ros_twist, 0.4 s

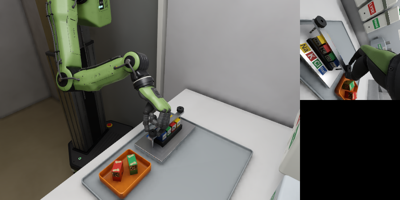R 533 -387 97, -5 -45 -89, 99 -10 0, 14, tips 15 26 123, 16 66 125, 7 43 74, -10 40 66. Camera 708 -832 537, -32 76 -56, 92 39 0

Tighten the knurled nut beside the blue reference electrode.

twist: {linear: {x: 0.001, y: -0.003, z: -0.005}, angular: {x: -0.01, y: 0.00, z: 0.02}}
gripper: {position: 0.020}
thumb: {thumb_x: -0.002, thumb_y: -0.029, thumb_z: 0.006}
index: {index_x: -0.004, index_y: 0.033, index_z: 0.007}
middle: {middle_x: 0.000, middle_y: 0.000, middle_z: 0.004}
ring: {ring_x: 0.000, ring_y: 0.000, ring_z: 0.007}
